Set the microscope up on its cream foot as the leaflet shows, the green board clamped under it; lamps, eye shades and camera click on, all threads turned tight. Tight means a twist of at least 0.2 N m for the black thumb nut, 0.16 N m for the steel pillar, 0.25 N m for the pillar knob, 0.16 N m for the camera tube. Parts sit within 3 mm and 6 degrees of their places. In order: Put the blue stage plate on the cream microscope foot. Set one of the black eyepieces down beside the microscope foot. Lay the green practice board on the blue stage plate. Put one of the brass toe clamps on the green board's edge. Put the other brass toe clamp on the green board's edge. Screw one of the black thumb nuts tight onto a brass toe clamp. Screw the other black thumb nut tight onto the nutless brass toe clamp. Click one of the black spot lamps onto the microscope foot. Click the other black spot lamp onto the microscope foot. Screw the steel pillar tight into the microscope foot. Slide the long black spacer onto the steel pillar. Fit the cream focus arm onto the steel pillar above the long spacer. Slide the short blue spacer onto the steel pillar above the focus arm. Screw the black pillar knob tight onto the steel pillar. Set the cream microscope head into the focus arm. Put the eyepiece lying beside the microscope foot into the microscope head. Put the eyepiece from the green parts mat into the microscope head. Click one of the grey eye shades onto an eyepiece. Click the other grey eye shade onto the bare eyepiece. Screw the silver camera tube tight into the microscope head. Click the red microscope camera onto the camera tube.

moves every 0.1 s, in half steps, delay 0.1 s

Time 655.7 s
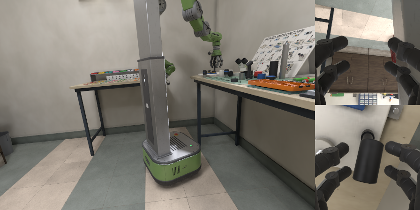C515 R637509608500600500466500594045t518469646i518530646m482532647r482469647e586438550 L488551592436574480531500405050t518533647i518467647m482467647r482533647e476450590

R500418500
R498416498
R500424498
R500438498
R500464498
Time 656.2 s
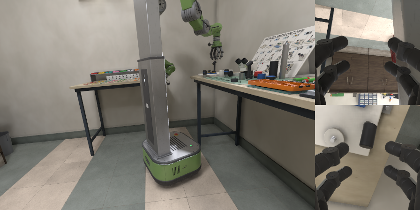C515 R637487608501600500466500594045t518469646i518530646m482531647r482469647e586434550 L488551592436574480531500405050t518533647i518467647m482467647r482533647e476450590

hold
hold
hold
R498498498 B500500499
B501500491
B502500478
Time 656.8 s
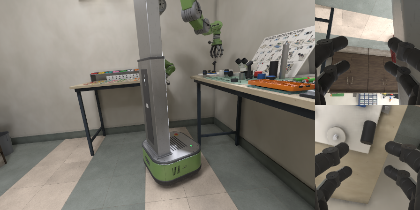C515 R637486608500600500466500594045t518469646i518530646m482531647r482470647e587433550 L488551592436574480530500405050t518533647i518467647m482467647r482533647e476450590

B504501463
B505501451
B506501440
B507501432
B507501427
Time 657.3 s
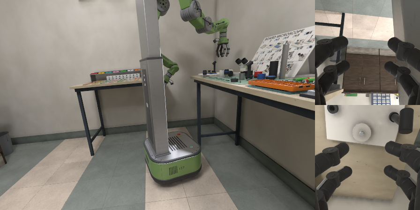C515 R647486590500600500480500598045t518469646i518530646m482531647r482470647e588433541 L497551596434574489516500401050t518533647i518467647m482467647r482533647e484450596

B507501426
B507501428
B507501433
B506501441
B505501452
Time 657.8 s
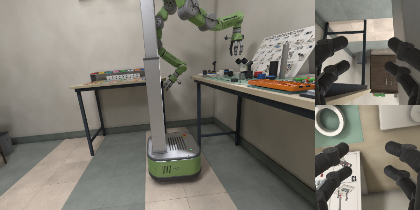C515 R657486551500600500509500600045t518469646i518530646m482531647r482470647e587433519 L515551600433574509488500401050t518533647i518467647m482467647r482533647e505450604

B503501465
B502501479
hold
hold
hold
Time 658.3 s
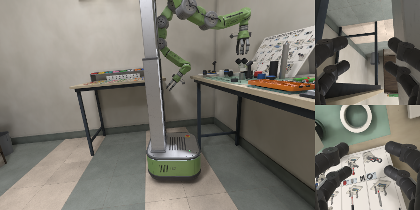C515 R659486539500600500518500598045t518469646i518530646m482531647r482470647e585433515 L521551600434574515478500402050t518533647i518467647m482467647r482533647e510450605

hold
hold
R487502466t500501500i500499500m500498500r500502500
R474504430500502500500t500505500i500495500m500494500r500505500
R461506398500504500500r500505500
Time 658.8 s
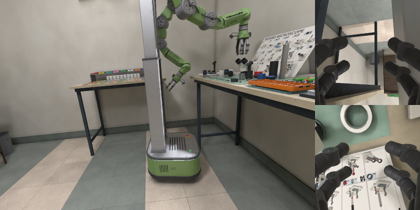C515 R658486537500600500518500598045t518470646i518530646m482531647r482470647e584434514 L521551600434574515479500402050t518533647i518467647m482467647r482533647e510450605

R455506379500504500500t500504500m500495500r500505500
R453510371500504500500t500502500i500496500m500495499r500505499
R453510369500504502500t500510497i500485496m500485495r500516495
R453510369498504502500t500502500i500497500m500496499r500503499
R453510371498506502500t500499501i500502501m500503501r500497501
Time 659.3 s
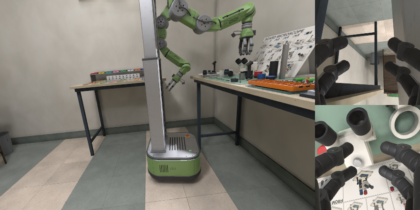C515 R647488506501600501521499598029t518477646i518522646m482521646r482479646e571441500 L521551600434574515479500402050t518533647i518467647m482467647r482533647e510450605

R453510371
R455508370498504500500
R455508368498504500500
R454510375498504500500
R460508394498504500500
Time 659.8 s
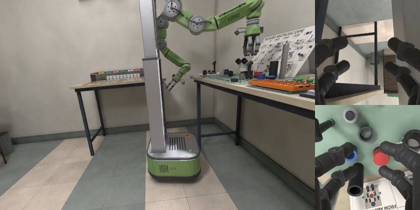C515 R633491468501600501526499597032t518476647i518524647m482523647r482477646e560444488 L521551600434574515479500402050t518533647i518467647m482467647r482533647e510450605

R469506418
R483502455
hold
R500498500
hold
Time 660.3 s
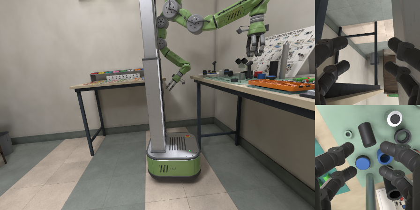C515 R628492453501600501527499596032t518476647i518524647m482524647r482477646e559444485 L521551600434574515479500402050t518533647i518467647m482467647r482533647e510450605

hold
hold
R498520500500502500500
R498542502
R500556502
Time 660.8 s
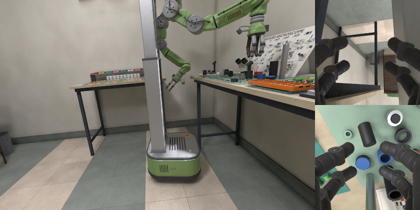C515 R628495454500600500528500596032t518476647i518524647m482524647r482477646e559445486 L521551600434574515479500402050t518533647i518467647m482467647r482533647e510450605

R500562502
R498562500
R498558500
R498546500
R498532500
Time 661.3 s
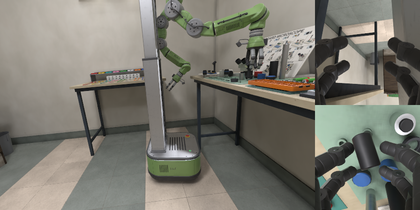C515 R628510454500600500528500596032t518476647i518524647m482524647r482477646e559449486 L521551600434574515479500402050t518533647i518467647m482467647r482533647e510450605

R498516500
hold
hold
R498500500
Rt500503500i500497500m500497500r500502500
Rt500505500i500495500m500495500r500505500
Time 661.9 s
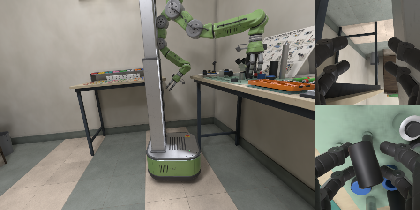C515 R628515454500600500528500596032t518476647i518524647m482524647r482477646e558450486 L521551600434574515479500402050t518533647i518467647m482467647r482533647e510450605

Rt500505500i500495500
Rt500505500i500495500m500495500r500505500
Rt500505500i500495500m500495500r500505500
Rt500505500i500495500m500495500r500505500
Rt500505500i500495500m500495500r500505500
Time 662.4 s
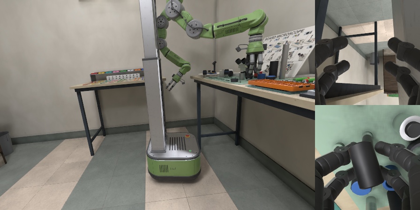C515 R628515454500600500528500596017t518484647i518517647m482517647r482483647e558450486 L521551600434574515479500402050t518533647i518467647m482467647r482533647e510450605

Rt500505500i500495500m500495500r500505500
Rt500500499i500499500m500495500r500505500
Rm500495500r500505500
Rm500495500r500505500
Rm500495500r500505500
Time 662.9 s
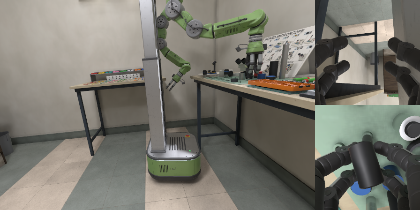C515 R628515454500600500528500596014t518485646i518515647m482509647r482491647e558450486 L521551600434574515479500402050t518533647i518467647m482467647r482533647e510450605

Ri500498499m500497500r500503500
Rt500509497i500485494m500488494r500512494
Rt500518492i500472486m500476485r500524485
Rt500524487i500465479m500468478r500532478
R498496502t500524487i500467480m500470479r500530479
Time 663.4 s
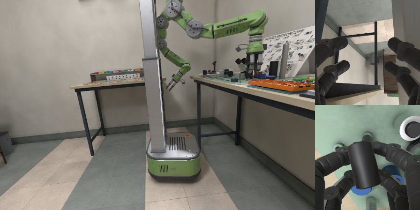C515 R628515454500600500528500596010t518486646i518512646m482505645r482495645e558450486 L521551600434574515479500402050t518533647i518467647m482467647r482533647e510450605

R498486502m500470480r500530480
R500476500i500467481
R500470500
R498472500
R498482500
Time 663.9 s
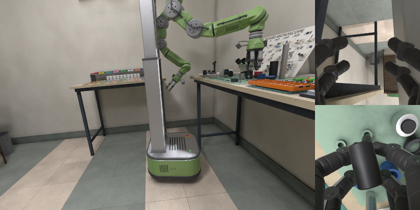C515 R628509454501600500528500596009t518487646i518512646m482505645r482495645e558449486 L521551600434574515479500402050t518533647i518467647m482467647r482533647e510450605

hold
hold
R500498500
hold
hold
R498498502
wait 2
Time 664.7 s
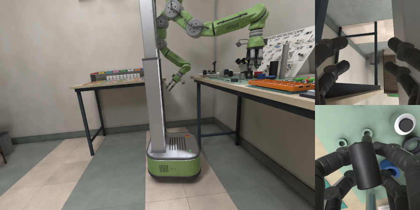C515 R628508454500600500528500596009t518487646i518512646m482505645r482495645e558449486 L521551600434574515479500402050t518533647i518467647m482467647r482533647e510450605

hold
R501482526
R505462554500498502500
R506444582e495482524 Le500502500
R508432598
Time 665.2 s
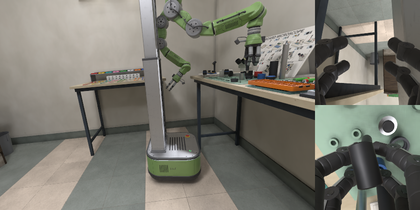C515 R629503461500600500527500596009t518487646i518512646m482505645r482495645e558448488 L521551600434574515479501402050t518533647i518467647m482467647r482533647e510450605

R508428609500498500500
R510430610
R511442616
R510458622
R511478626502498502500
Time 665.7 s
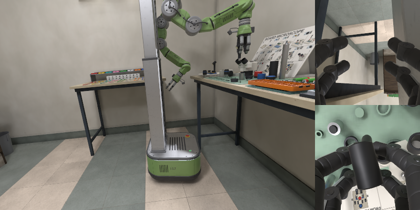C515 R632486491500600499526501596009t518487646i518512646m482505645r482495645e557443495 L521551600434574515479500402050t518533647i518467647m482467647r482533647e510450605

R512492630
R512498630502498502500
R512500630
R510506631502498500500
R510514631
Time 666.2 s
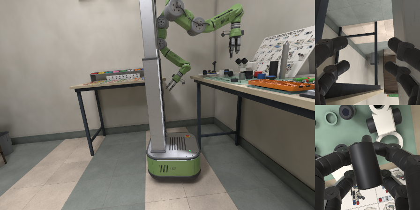C515 R636485525499600499525501597009t518487646i518512646m482505645r482495645e564442505 L521551600434574515479500402050t518533647i518467647m482467647r482533647e510450605

R511526626502498500500
R510540622
R510550618504498499500
R508552611
R506544591
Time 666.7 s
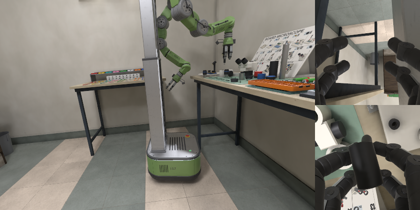C515 R639496561499600499523501597009t518487646i518512646m482505645r482495645e574441522 L521551600434574515478500402050t518533647i518467647m482467647r482533647e510450605

R505534566
R501518535
hold
hold
hold
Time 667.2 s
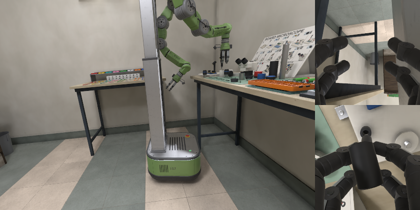C515 R640501570499600500523500597009t518487646i518512646m482505645r482495645e577440527 L521551600434574515479500402050t518533647i518467647m482467647r482533647e510450605

hold
R500500500
R500502500
R498506498500498500500
R497508496
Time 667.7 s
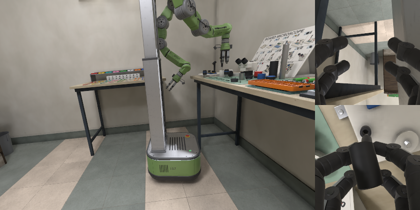C515 R640501570499600500523500597009t518487646i518512646m482505645r482495645e577440527 L521551600434574515479500402050t518533647i518467647m482467647r482533647e510450605

R497510496
R500510498
R498510498
R498510498
R497510496502500500500
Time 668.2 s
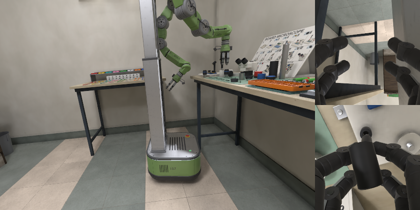C515 R640505570499600500522500597009t518487646i518512646m482505645r482495645e577440527 L521551600434574515479500402050t518533647i518467647m482467647r482533647e510450605

R497510496
R497510496
R498510498
R500510498
R500510498
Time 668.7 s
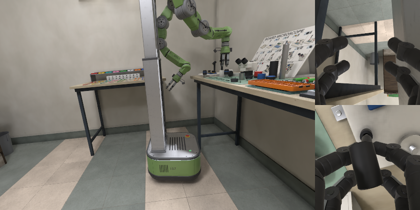C515 R640508570499600501522499597009t518487646i518512646m482505645r482495645e576441527 L521551600434574515479500402050t518533647i518467647m482467647r482533647e510450605

R498508498
R498510498
R498510498
R498506498
hold
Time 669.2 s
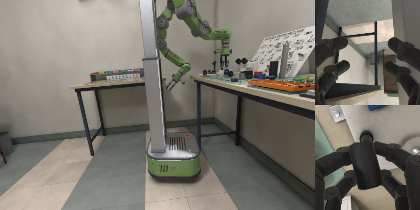C515 R640511570499600501522499597009t518487645i518512646m482505645r482495645e577441527 L521551600434574515479500402050t518533647i518467647m482467647r482533647e510450605

hold
hold
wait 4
R500504498
R500512498
R497516496
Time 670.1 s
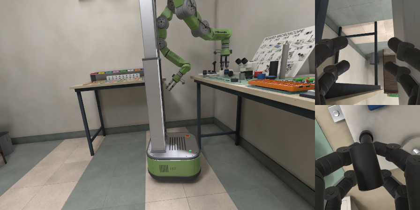C515 R640511570499600501522499597009t518487645i518512646m482505645r482495645e577441527 L521551600434574515479500402050t518533647i518467647m482467647r482533647e510450605

R495522497
R495522497
Rt500523489i500466480
R497510496
R497500496
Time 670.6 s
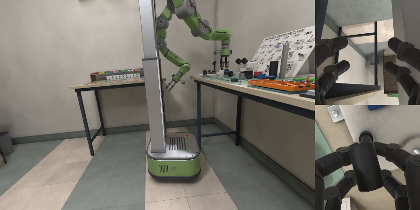C515 R640511570499600502522499598009t518487645i518512646m482505645r482495645e577441527 L521551600435574515479500402050t518533647i518467647m482467647r482533647e510450605

R498496498
R500492498
hold
hold
hold
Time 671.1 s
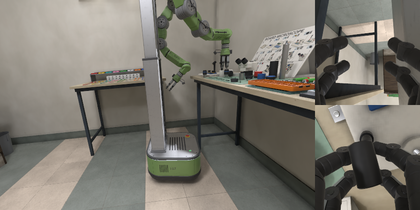C515 R640511570499600501522499597009t518487646i518512646m482505645r482495645e576441526 L521551600434574515479500402050t518533647i518467647m482467647r482533647e510450605

R498498498
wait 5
Rm500471480r500529480
Rm500472480r500528480
Rt500517492i500475487m500480487r500520487
Rt500505498i500492497m500496497r500504497
Rt500499500i500501500m500504501r500496501
Rt500499500i500501500m500505501r500495501
Rt500498500i500501500m500505501r500495501
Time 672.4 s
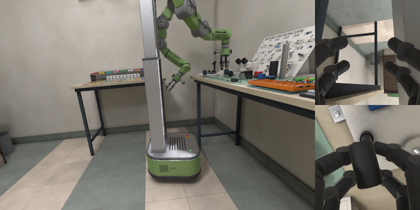C515 R640511570499600501522499597012t518485646i518513647m482506645r482494645e576441526 L521551600434574515479500402050t518533647i518467647m482467647r482533647e510450605

Rt500498500i500502500m500504500r500496500
Rt500494499i500506499m500508500r500492500
Rt500488500i500512500m500516501r500484501
Rt500485500i500515500m500519501r500481501
Rt500490501
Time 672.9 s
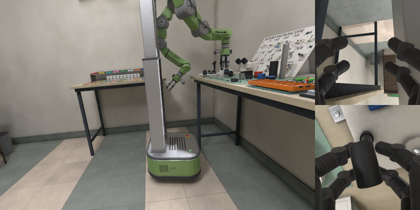C515 R640511570499600501522499597025t518478646i518520646m482517646r482483646e576441526 L521551600434574515479500402050t518533647i518467647m482467647r482533647e510450605

Rt500497500i500506500
hold
R498492498t500501500
R500464498
R500434498
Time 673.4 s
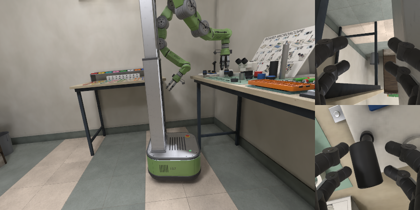C515 R640510570499600501522499597045t518470646i518530647m482531646r482469646e576441526 L521551600434574515479500402050t518533647i518467647m482467647r482533647e510450605

R498420498
R498416490500494500500r500501500
R505420462498478500500
R511424433498460500500m500499500
R514432405498444502500
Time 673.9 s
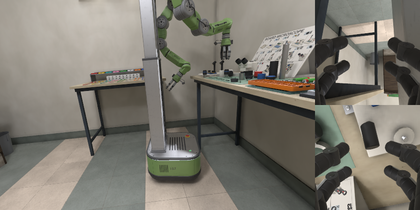C515 R641489565500600501512499599045t518470646i518530647m482531646r482470646e576438523 L521551600434574515479500402050t518533647i518467647m482467647r482533647e510450605

R517438391498434502500
R519446382498430502500
R519450380498428500500
R520464376498428500500
R519478374498428500500
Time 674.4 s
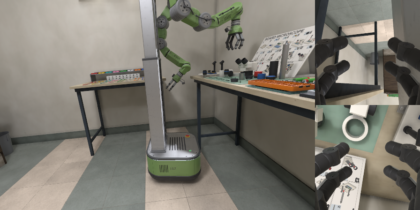C515 R645475539500600501458499591045t518470646i518530647m482530646r482470646e576434513 L521551600434574515479500402050t518533647i518467647m482467647r482533647e510450605

R519490372498428500500
R519496372498428500500
R521500371498430500500
R521500371498432500500
R519500372498430498500
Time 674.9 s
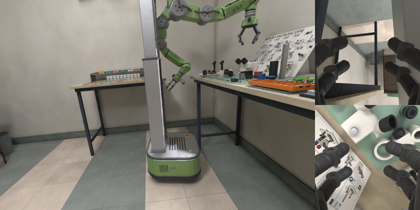C515 R652472501499600501408499540045t518470646i518530647m482530646r482470646e578426497 L521551600434574515479500402050t518533647i518467647m482467647r482533647e510450605

R519498374500430498500
R519498374500430498500
R521498371498430498500e526464448
R519500374498432498500
R517498384500436498500
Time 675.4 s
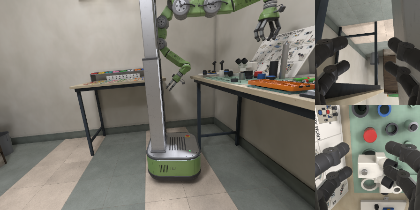C515 R657472470499600501402499482045t518470646i518530647m482530646r482470646e583420486 L521551600434574515479500402050t518533647i518467647m482467647r482533647e510450605

R514500405500448498500
R509498435497462496500
R504498469498480498500
R498498492
hold
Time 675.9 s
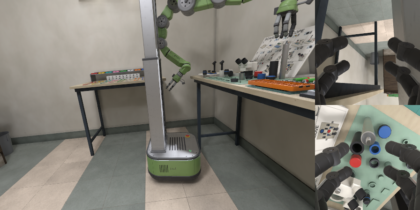C515 R660472448499600501417500444045t518470646i518530647m482530646r482470646e589413476 L521551600434574515479501402050t518533647i518467647m482467647r482533647e510450605

hold
R498498502
hold
R498498502
R499498504
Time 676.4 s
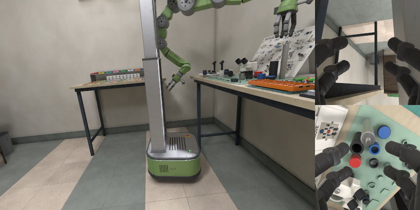C515 R660472449499600500417500444045t518470646i518530647m482530646r482470646e589413476 L521551600434574515479500402050t518533647i518467647m482467647r482533647e510450605

hold
hold
hold
Rt500503500i500497500m500497500r500503500
Rt500505500i500495500m500495500r500505500
Ri500495500
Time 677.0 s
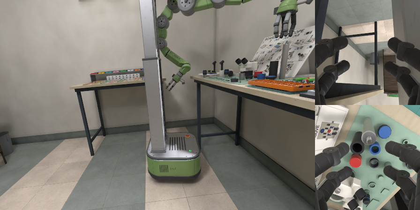C515 R660472449499600500417500444042t518471646i518529647m482529646r482471646e589413476 L521551600434574515479500402050t518533647i518467647m482467647r482533647e510449605

Rt500501500i500499500m500499500r500501500
Rt500507499i500490498m500490498r500510498
Rt500502500i500498500m500498500r500502500
Rt500507498i500490497m500490497r500510497
Rt500498501i500502501m500503501r500497501
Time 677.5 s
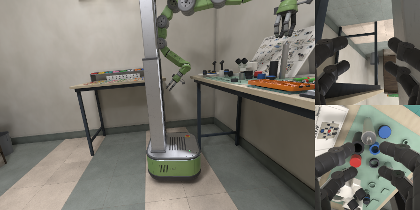C515 R660472449499600500417500444028t518478646i518522646m482521646r482479645e589413476 L521551600434574515479500402050t518533647i518467647m482467647r482533647e510449605

R496504501i500503501m500503501r500497501
R494518501500500498500
R492536502
R494546501
R496548501
